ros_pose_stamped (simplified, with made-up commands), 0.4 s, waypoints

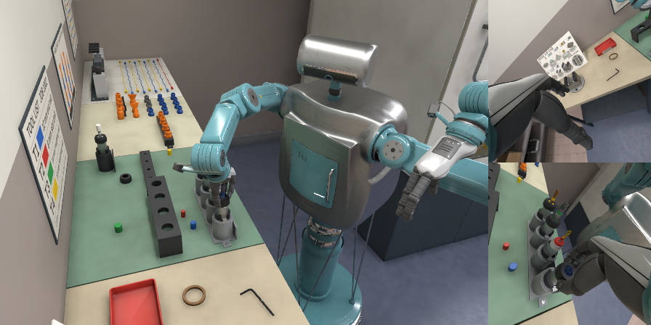R 499 -29 987, 0 0 -100, -89 -46 0, 37, tips 15 21 124, 24 72 125, 7 73 126. L 339 411 1181, 0 0 -100, -100 0 0, 96, tips 15 12 123, 21 -106 124, 4 -106 125. Base. Camera 980 618 1604, -56 -65 -52, -77 63 4
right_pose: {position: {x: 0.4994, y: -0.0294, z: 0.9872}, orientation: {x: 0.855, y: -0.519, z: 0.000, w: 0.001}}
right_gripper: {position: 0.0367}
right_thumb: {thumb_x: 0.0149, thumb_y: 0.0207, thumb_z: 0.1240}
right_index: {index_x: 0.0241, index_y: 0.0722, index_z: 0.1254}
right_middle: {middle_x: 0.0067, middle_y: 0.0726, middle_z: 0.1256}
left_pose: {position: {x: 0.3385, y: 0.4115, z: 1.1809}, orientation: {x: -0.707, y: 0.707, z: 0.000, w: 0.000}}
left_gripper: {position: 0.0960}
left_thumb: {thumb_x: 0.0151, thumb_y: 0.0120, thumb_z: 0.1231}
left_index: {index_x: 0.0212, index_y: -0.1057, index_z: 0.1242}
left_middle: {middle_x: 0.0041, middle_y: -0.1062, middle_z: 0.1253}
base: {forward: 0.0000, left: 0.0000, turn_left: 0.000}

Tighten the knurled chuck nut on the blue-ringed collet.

right_pose: {position: {x: 0.4994, y: -0.0306, z: 0.9859}, orientation: {x: 0.629, y: -0.778, z: 0.002, w: 0.001}}
right_gripper: {position: 0.0196}
right_thumb: {thumb_x: 0.0170, thumb_y: 0.0407, thumb_z: 0.1200}
right_index: {index_x: 0.0232, index_y: 0.0608, index_z: 0.1233}
right_middle: {middle_x: 0.0061, middle_y: 0.0615, middle_z: 0.1225}
left_pose: {position: {x: 0.3388, y: 0.4114, z: 1.1808}, orientation: {x: -0.707, y: 0.707, z: 0.000, w: 0.000}}
